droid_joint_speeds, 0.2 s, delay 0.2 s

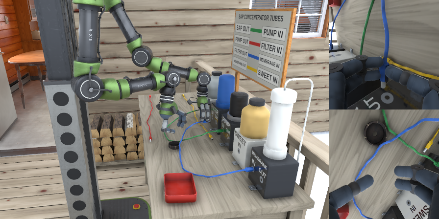R joints -21 -17 109 -13 -109 -12, 367 -143 116, 38 8 -92, 75 55 36, 30, tips 0 -24 129, 12 23 130, -12 23 131. L joints -11 19 57 6 -78 -84, 538 19 70, -8 -71 -70, 3 70 -71, 3, tips 0 10 126, 12 -10 131, -12 -11 131. Torso joints 797. Base. Camera 186 -1171 621, 11 93 -36, 99 -13 -2

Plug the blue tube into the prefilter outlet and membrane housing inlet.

[0.00, 0.01, 0.00, 0.01, -0.02, 0.03, 0.76, 0.000, 0.000, 0.000, 0.000, 0.000, 0.000, 0.000, 0.000, 0.000, -0.01, 0.01, -0.02, -0.02, 0.00, 0.00, 1.00, 0.000, 0.020, 0.020, 0.000, -0.020, 0.011, 0.000, -0.015, 0.015, 0.000, 0.000, 0.000, 0.00]
